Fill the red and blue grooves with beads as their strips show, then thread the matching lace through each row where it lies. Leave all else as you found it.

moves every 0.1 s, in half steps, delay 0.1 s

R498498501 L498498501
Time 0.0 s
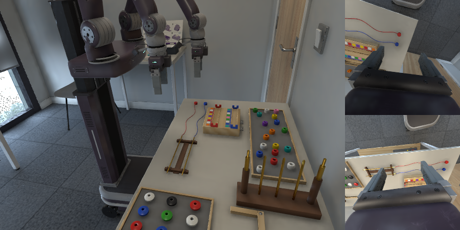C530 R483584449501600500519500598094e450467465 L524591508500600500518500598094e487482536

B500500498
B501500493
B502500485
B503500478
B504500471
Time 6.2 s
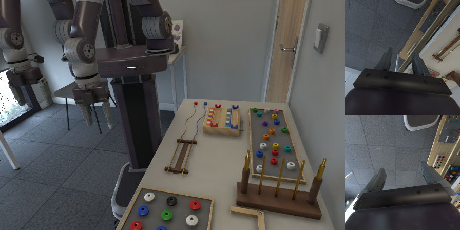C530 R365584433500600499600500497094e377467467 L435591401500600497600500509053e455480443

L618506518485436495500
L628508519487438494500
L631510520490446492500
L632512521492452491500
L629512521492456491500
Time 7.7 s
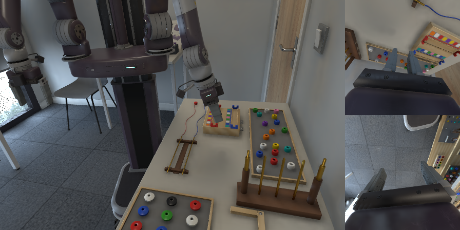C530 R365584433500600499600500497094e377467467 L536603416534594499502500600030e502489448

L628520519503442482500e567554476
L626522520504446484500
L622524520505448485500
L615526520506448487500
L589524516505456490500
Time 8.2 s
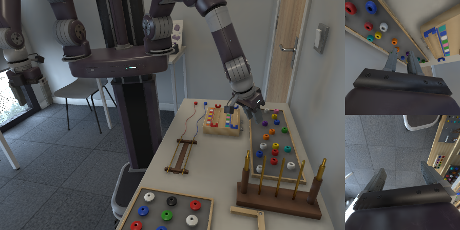C530 R366584433500600499600500497094e377467467 L570609421539589523451500587030e520504443

L559520513505468492500
L533514508503482493500
L512506504
L503500501
hold
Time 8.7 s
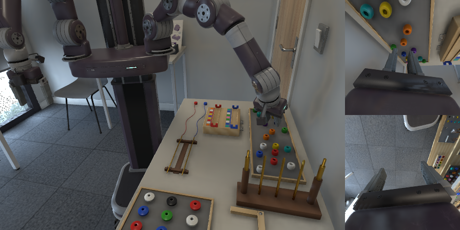C530 R366584433500600499600500497094e377467468 L585615424536586536430500571030e529518441

hold
hold
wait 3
L497496502
hold
L497496502
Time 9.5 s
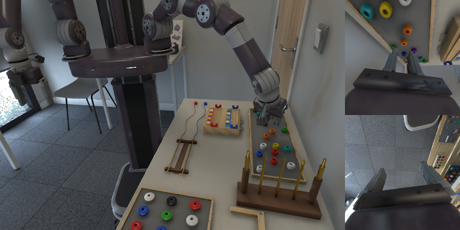C530 R366584433500600499600500497094e377467467 L585615424537586536430500572030e529518441

hold
hold
L500518504
L501540506
L503548510
L505542509
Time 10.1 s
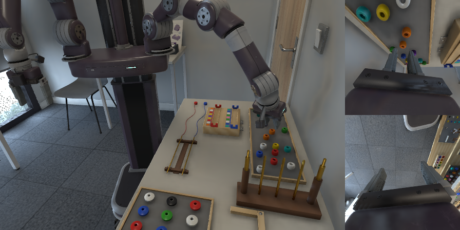C530 R366584433500600499600500497094e377467467 L585619424537586536430500572030e530522440

L504530507
L501518506
L500508504
L499502503500500500488
hold
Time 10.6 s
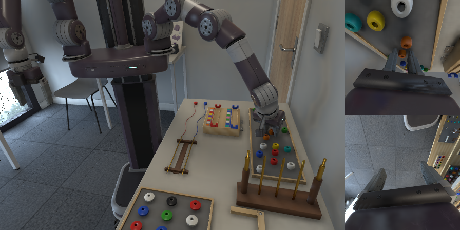C530 R366584433500600499600500497094e377467467 L586627426537586536430500572030e531528440

hold
hold
L498494504
L494482506495498503500
L488466512489494509500
L476458522477486521500
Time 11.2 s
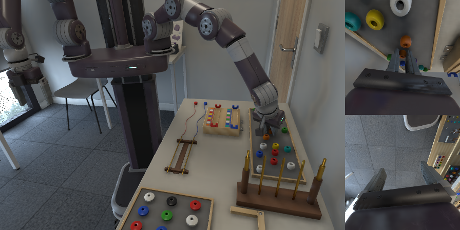C530 R366584433500600499600500497094e377467467 L586626426536587535430500571021e531527441

L463456532466482532500
L453458542459478536500
L444462550459478536500
L440468552462480530500
L440472555466484525500
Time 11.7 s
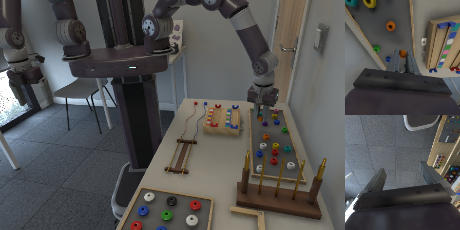C530 R366584433500600499600500497094e377467467 L576615435508599510419501559021e535505455

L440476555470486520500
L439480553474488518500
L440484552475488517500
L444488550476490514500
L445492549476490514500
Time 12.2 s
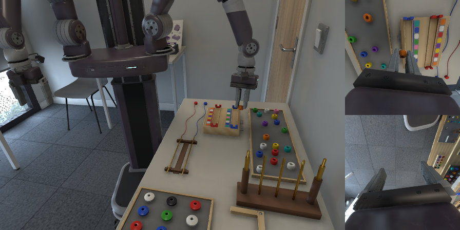C530 R366584433500600499600500497094e377467467 L560610449491598482412500548021e534493473

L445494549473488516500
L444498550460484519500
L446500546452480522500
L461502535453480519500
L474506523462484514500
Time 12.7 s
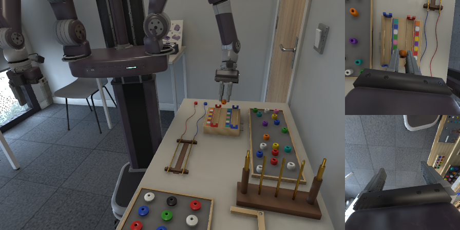C530 R366584433500600499600500497094e377467467 L546609463481584450406500535021e531496493

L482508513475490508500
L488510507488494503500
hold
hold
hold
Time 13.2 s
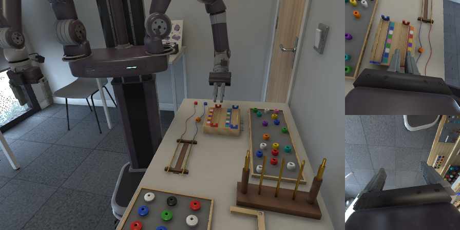C530 R366584433500600499600500497094e377467467 L541611466481571432404500527018e533504503

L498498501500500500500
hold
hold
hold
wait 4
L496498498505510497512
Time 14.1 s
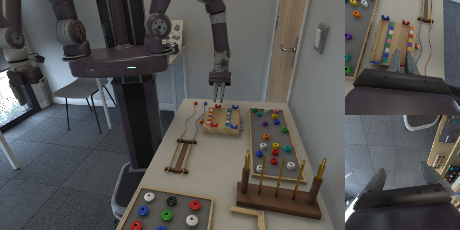C530 R366584433500600499600500497094e377467467 L541611466481571432404500527018e533504503

L491496496511522496500
L485496495516534492500
L481500492522544489500
L477502488524552486500
L471502487525558483500
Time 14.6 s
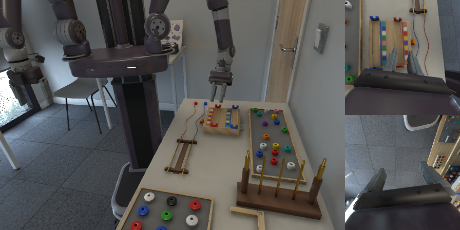C530 R366584433500600499600500497094e377467467 L539611465471579447413501549030e533500496

L472502489524560478500
L471504490522560475500
L469506488519560473500
L469508488515560470500
L472508489510562471500
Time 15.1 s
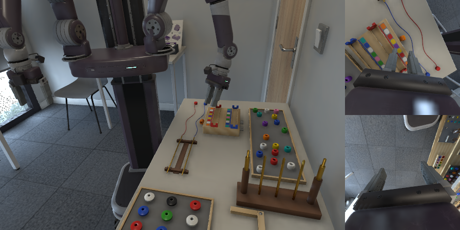C530 R366584433500600499600500497094e377467467 L531613462470594484452500588030e527493479

L472510489508562470500
L472512489504560467500
L474514488499556468500
L479516489498548473500
L485516490497538479500e501508455
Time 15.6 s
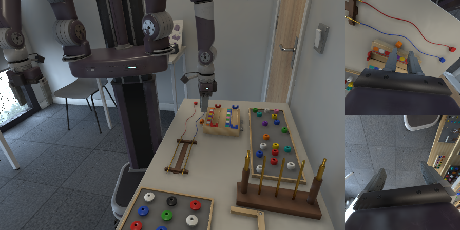C530 R365584433500600499600500497094e377467467 L524616458496600500508500600030e516491466

L490516495497524488500e498514473
L493514497e498514489
L496510500499502498500e501512497
L498504501e503506501
Le503502501
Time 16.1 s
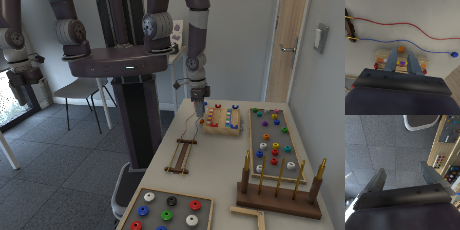C530 R366584433500600499600500497094e377467467 L521620456507600498527500596030e516494459

hold
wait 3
L501500502
hold
hold
L499498503
